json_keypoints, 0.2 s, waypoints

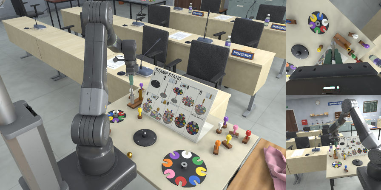R 522 286 200, 0 0 -100, 73 69 0, 9. Base. Camera -223 -562 850, 59 59 -55, 70 -71 -2
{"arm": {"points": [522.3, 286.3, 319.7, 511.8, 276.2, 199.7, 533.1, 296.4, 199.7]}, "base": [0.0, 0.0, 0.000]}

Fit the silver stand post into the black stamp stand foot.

{"arm": {"points": [478.9, 251.8, 326.0, 472.9, 243.7, 206.0, 485.1, 260.0, 206.0]}, "base": [0.5, -0.5, 0.001]}
